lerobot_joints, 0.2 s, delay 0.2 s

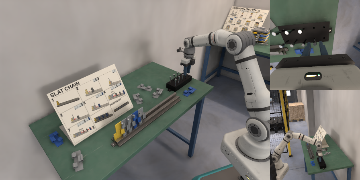R joints 84 32 83 0 66 -21, 120 -593 92, 1 0 -100, -90 -44 0, 30. Torso joints 382. Base. Camera 766 409 782, -20 -79 -58, -96 29 -6
{"j1.pos": 84.3, "j2.pos": 31.5, "j3.pos": 82.6, "j4.pos": 0.3, "j5.pos": 65.6, "j6.pos": -20.6, "grip.pos": 27, "t1.pos": 381.6, "forward.pos": 0.0, "left.pos": 0.0, "turn_left.pos": 0.0}

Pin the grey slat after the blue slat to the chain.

{"j1.pos": 84.3, "j2.pos": 31.5, "j3.pos": 82.6, "j4.pos": 0.3, "j5.pos": 65.6, "j6.pos": -20.6, "grip.pos": 0, "t1.pos": 381.6, "forward.pos": 0.0, "left.pos": 0.0, "turn_left.pos": 0.0}
